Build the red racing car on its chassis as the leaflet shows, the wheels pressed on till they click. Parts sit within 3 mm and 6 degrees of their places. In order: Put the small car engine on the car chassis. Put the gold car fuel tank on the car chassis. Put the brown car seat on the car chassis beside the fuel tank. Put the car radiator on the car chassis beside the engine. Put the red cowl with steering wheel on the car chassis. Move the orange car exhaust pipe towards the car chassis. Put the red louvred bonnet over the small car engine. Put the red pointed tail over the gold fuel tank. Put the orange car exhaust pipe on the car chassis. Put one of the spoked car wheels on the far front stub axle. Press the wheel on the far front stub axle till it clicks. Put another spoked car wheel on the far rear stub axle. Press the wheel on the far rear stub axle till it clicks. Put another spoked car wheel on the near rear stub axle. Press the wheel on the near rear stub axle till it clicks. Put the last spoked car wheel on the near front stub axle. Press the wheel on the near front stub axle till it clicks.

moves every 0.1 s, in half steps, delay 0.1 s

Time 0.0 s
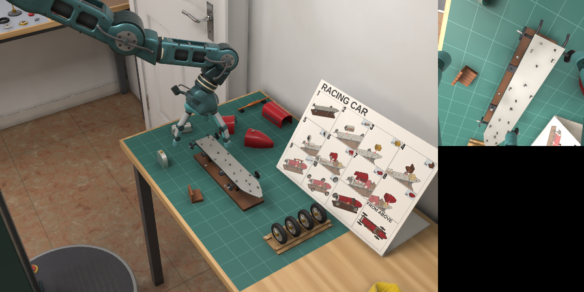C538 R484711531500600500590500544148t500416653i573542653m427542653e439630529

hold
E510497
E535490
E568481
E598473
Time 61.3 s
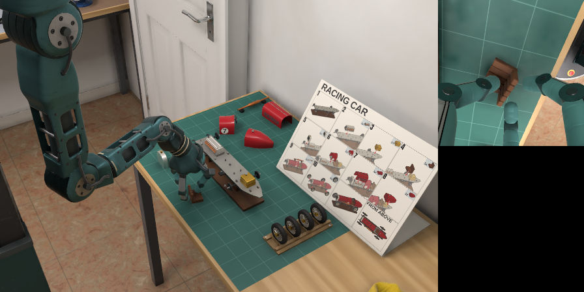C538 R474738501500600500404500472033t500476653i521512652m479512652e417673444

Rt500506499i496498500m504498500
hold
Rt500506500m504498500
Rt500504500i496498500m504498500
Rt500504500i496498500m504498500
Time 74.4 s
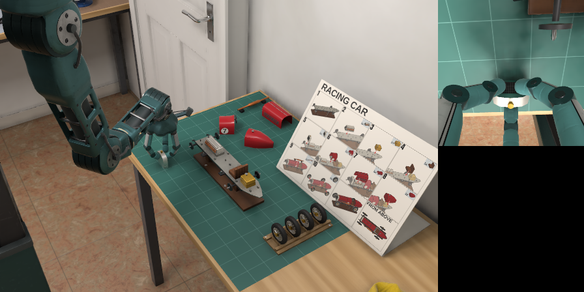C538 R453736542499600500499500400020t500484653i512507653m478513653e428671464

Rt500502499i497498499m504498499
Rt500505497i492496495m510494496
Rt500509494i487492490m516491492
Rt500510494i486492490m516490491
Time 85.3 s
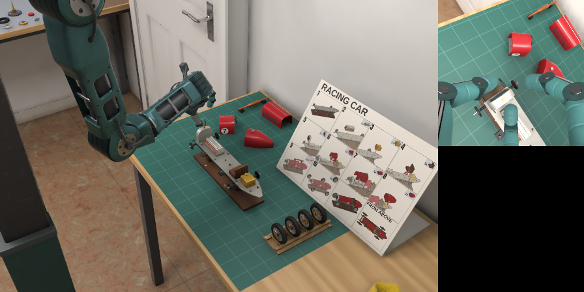C538 R483705552528579555589500454040t500472652i525514652m475514652e439660463

R500498500e501518502
Re501520502
Re501524502
Re503526503
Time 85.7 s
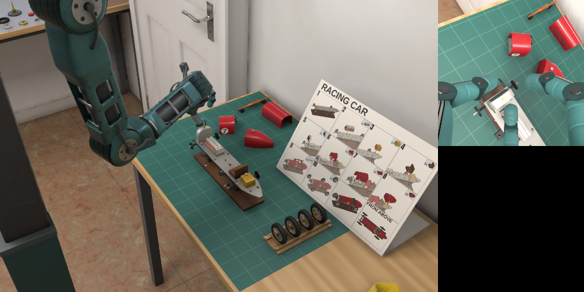C538 R483705552528579555589500454040t500472652i525514652m475514652e439664463

Re503528503
Re504532505
Re504536505
Re505536506
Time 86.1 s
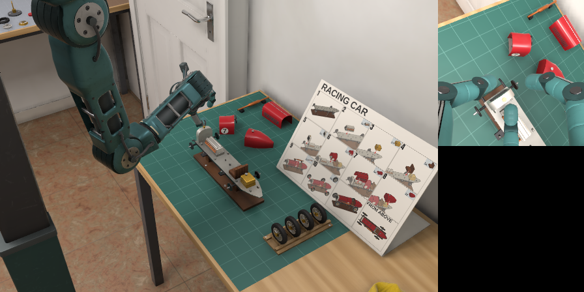C538 R483705552528579555589500454040t500472652i525514652m475514652e439670464

Re506538508
Re508540509
Re509540511
Re510540512
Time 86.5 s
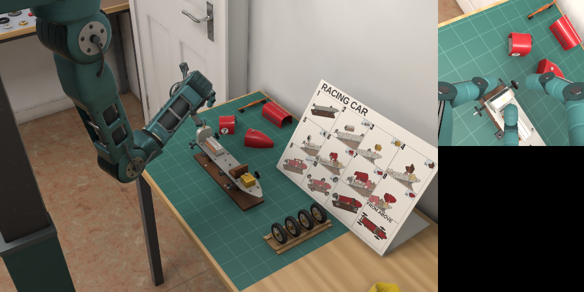C538 R483705552528579555589500454040t500472652i525514652m475514652e441678465

Re511540514
Re511540514
Re513538516
Re514538514
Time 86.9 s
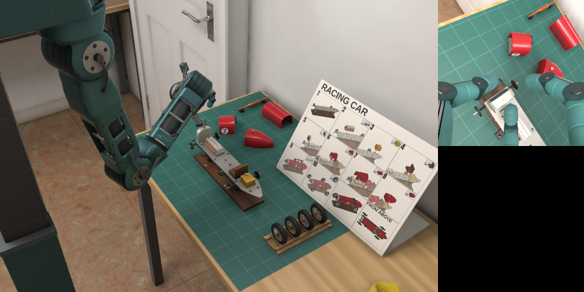C538 R483705552528579555589500454040t500472652i525514652m475514652e443687468

Re515538516
Re517538517
Re518536519
Re518536519
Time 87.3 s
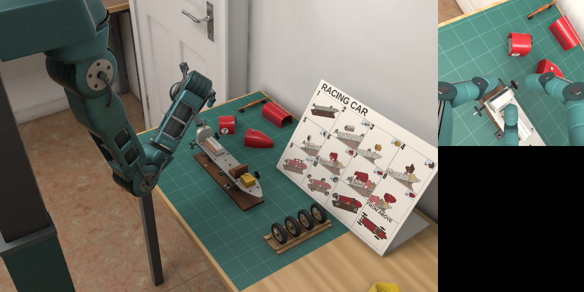C538 R483705552528579555589500454040t500472652i525514652m475514652e446695471

Re519534521
Re519534521
Re520532522
Re520532522
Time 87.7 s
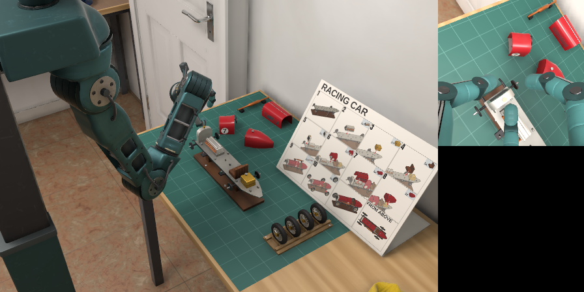C538 R483705552528579555589500454040t500472652i525514652m475514652e449702475

Re520530522
Re518524519
Re514518514
R500502500e510514512
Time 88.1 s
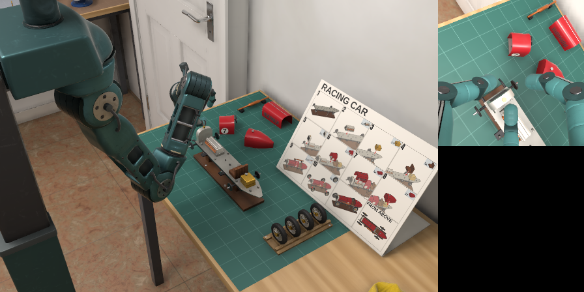C538 R483704552528579555589500454040t500472652i525514652m475514652e454709480

Re509512511
hold
Re505506506
hold
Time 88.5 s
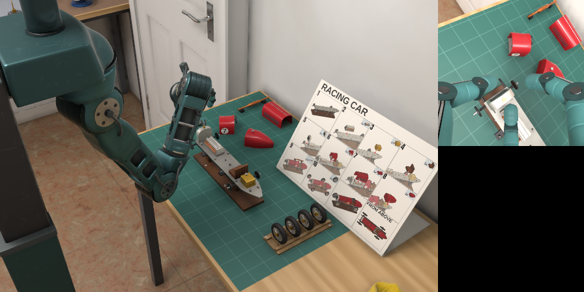C538 R483705552528579555589501454040t500472652i525514652m475514652e455711482

hold
hold
hold
R508496517497510505500
R517494537490522510500t500497500i503502500m497502500
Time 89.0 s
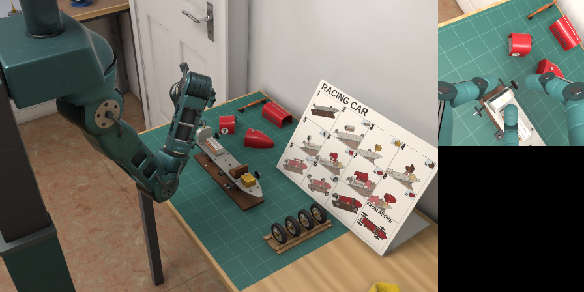C538 R483705552528579555589500454040t500472652i525514652m475514652e456712482

R527502563482536512500t500491500i508504500m492504500
R537516581473546514500t500486500i512507500m488507500
R540536591469548510500t500483500i515509500m485509500
R542556590470546504500t500485500i514508500m486508500
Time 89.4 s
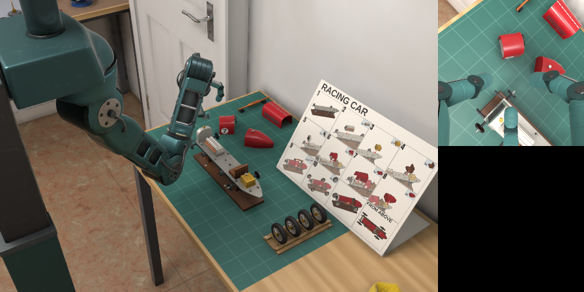C538 R489706564532587537575501434055t500464652i531518652m469518652e459705495

R538570582473540496500
R533572573478534492500
R524560555484524490500
R516542536491514492500
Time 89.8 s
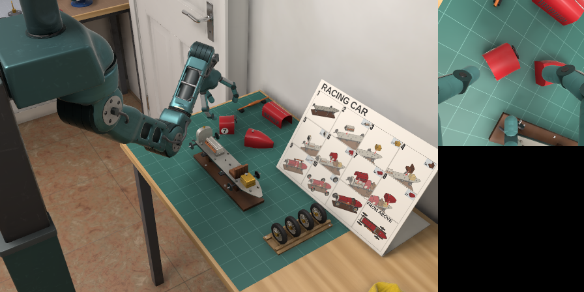C538 R497719580539592507552485416085t500449652i544525652m456525652e459695510

R509522518496508495500
hold
hold
hold
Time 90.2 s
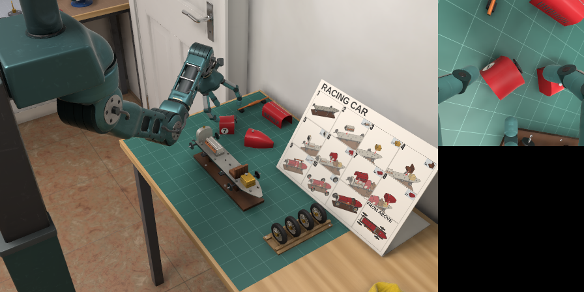C538 R499725585542591499545478413086t500449652i544526652m456526652e458691514

R506510501
R513522500
R519534498
R522542498
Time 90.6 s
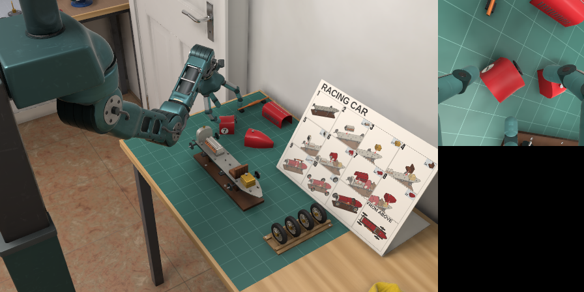C538 R500727585542591500545479413086t500449652i544526652m456526652e458692513

R523544500
R521542501
R516532500503498500500
R508520501
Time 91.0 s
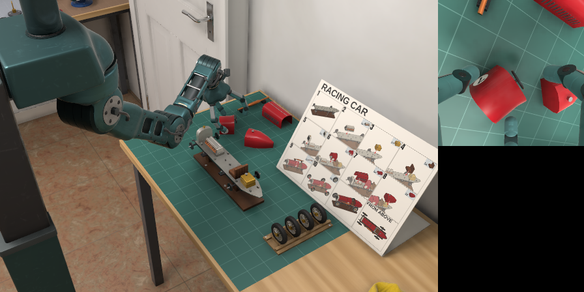C538 R505735585542591499545479413086t500449652i544526652m456526652e460692512

R503510500
hold
hold
R499498498499502498500
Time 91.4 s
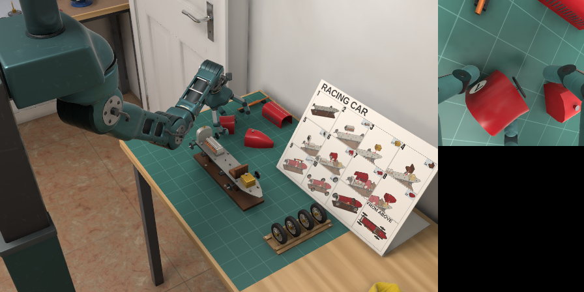C538 R506738585542591501546480413086t500449652i544526652m456526652e461692511

R499496498497502500500t500503500i498499500m502499500
Rt500509500i493496500m507496500
Rt500512500i490494500m510494500
Rt500512500i490494500m510494500
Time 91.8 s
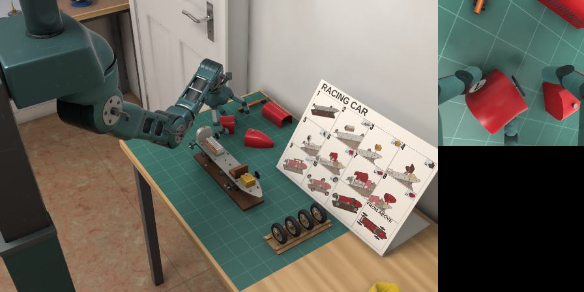C538 R506738585542591499545478413077t500454652i541524652m459524652e460692512

Rt500510500i490494500m510494500
Rt500501500i496498500m499500500
Rt500499500i496498500m499500500
Rt500505499i497498499m506497499
Rt500512497i489494496m515492496
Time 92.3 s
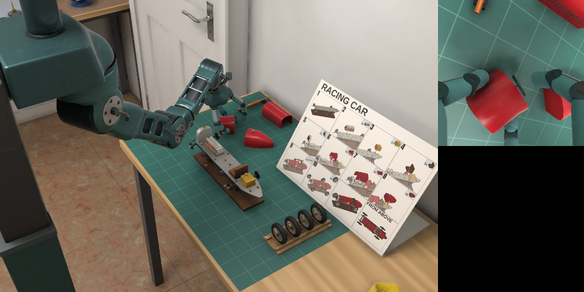C538 R506738585542591499545479413062t500461653i531518652m463521653e460692512

Rt500518495i483490493m522488493
R500498500t500518494i484491493m522487492
R500488500i489494496m522487492
R500478500t500518495i495497499m523487492
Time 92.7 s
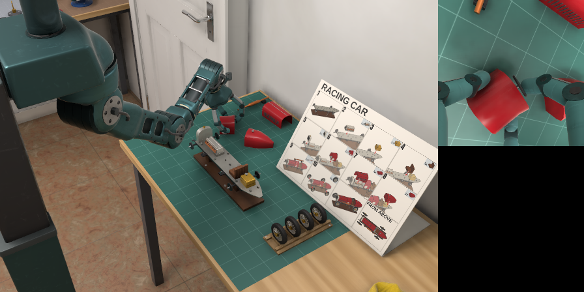C538 R506738585542591499545478413049t500463652i518511647m465520652e460692512

R500472500
R499474498m522487493
R500482500
R500492500
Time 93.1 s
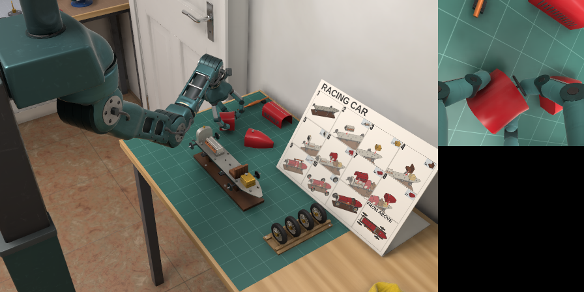C538 R506733585542591499545479413049t500463653i518510648m465520652e461691512

hold
hold
R500484500
R500468497500502500500
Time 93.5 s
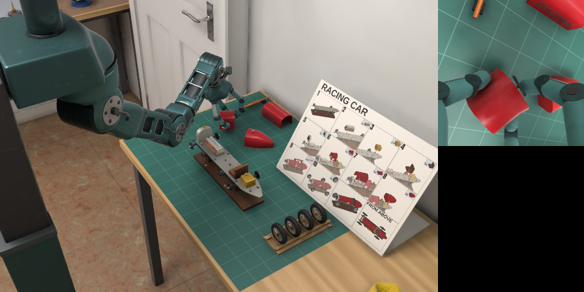C538 R506732585542591499545478413049t500463653i518510648m465520653e461691513

R500450487500504500500
R499440473499510498500m521486493
R499436447499520498500m521486493
R496440421497530497500m521486493
